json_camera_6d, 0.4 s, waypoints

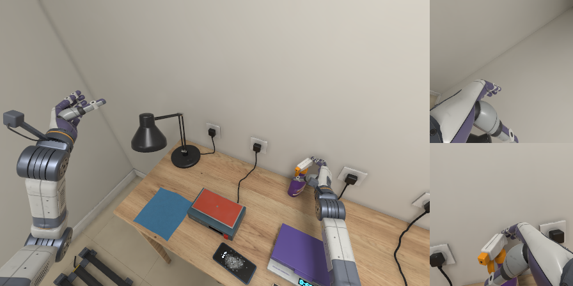R 370 106 848, -31 -14 94, 74 -66 15, 96, tips 15 -12 123, 21 104 125, 4 106 125, -13 107 122, -28 104 102. L -356 -126 587, 51 -68 52, 84 27 -47, 96, tips 15 12 123, 21 -106 124, 4 -106 125, -13 -107 122, -28 -104 102. Camera 1774, -7 -70 -71
{"right": {"position": [0.370, 0.106, 0.848], "rotation": [-0.599, -0.737, -0.314, 0.736, -0.661, 0.145], "gripper": 0.096, "thumb": [0.015, -0.012, 0.123], "index": [0.021, 0.104, 0.125], "middle": [0.004, 0.106, 0.125], "ring": [-0.013, 0.107, 0.122], "little": [-0.028, 0.104, 0.102]}, "left": {"position": [-0.356, -0.126, 0.587], "rotation": [-0.180, -0.683, -0.708, 0.839, 0.269, -0.473], "gripper": 0.096, "thumb": [0.015, 0.012, 0.123], "index": [0.021, -0.106, 0.124], "middle": [0.004, -0.106, 0.125], "ring": [-0.013, -0.107, 0.122], "little": [-0.028, -0.104, 0.102]}}

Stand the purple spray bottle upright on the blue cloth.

{"right": {"position": [0.382, 0.136, 0.862], "rotation": [-0.543, -0.774, -0.326, 0.758, -0.619, 0.207], "gripper": 0.096, "thumb": [0.015, -0.012, 0.123], "index": [0.021, 0.106, 0.124], "middle": [0.004, 0.106, 0.125], "ring": [-0.013, 0.107, 0.122], "little": [-0.028, 0.104, 0.102]}, "left": {"position": [-0.356, -0.126, 0.587], "rotation": [-0.180, -0.683, -0.708, 0.839, 0.269, -0.473], "gripper": 0.096, "thumb": [0.015, 0.012, 0.123], "index": [0.021, -0.106, 0.124], "middle": [0.004, -0.106, 0.125], "ring": [-0.013, -0.107, 0.122], "little": [-0.028, -0.104, 0.102]}}
